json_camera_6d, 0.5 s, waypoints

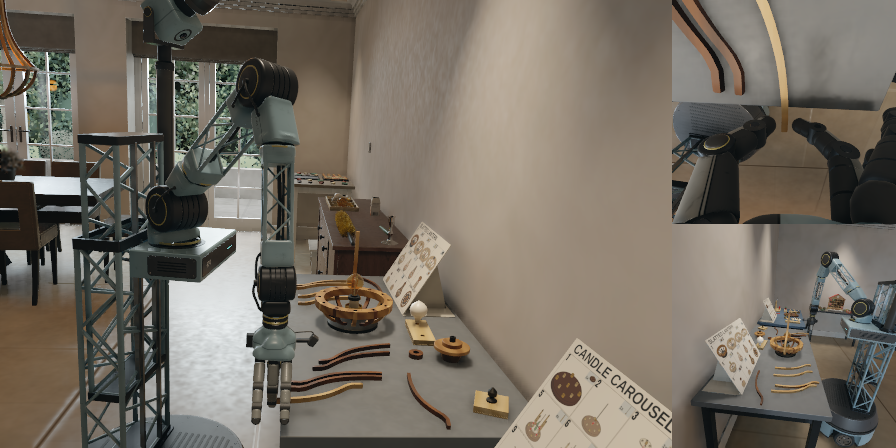R -151 405 1258, -6 98 20, 7 20 -98, 21, tips 0 -23 176, 30 124 157, 0 21 178, -30 125 157. Base. Camera 674, 5 -98 -20
{"arm": {"position": [-0.151, 0.405, 1.258], "rotation": [0.996, 0.041, 0.084, 0.074, 0.205, -0.976], "gripper": 0.021, "thumb": [0.000, -0.023, 0.176], "index": [0.030, 0.124, 0.157], "middle": [0.000, 0.021, 0.178], "ring": [-0.030, 0.125, 0.157]}, "base": [0.000, 0.000, 0.000]}

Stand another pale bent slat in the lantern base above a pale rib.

{"arm": {"position": [-0.151, 0.412, 1.260], "rotation": [0.995, 0.039, 0.086, 0.077, 0.202, -0.976], "gripper": 0.020, "thumb": [0.000, -0.022, 0.176], "index": [0.030, 0.124, 0.157], "middle": [0.000, 0.020, 0.178], "ring": [-0.030, 0.125, 0.157]}, "base": [0.000, 0.000, 0.000]}
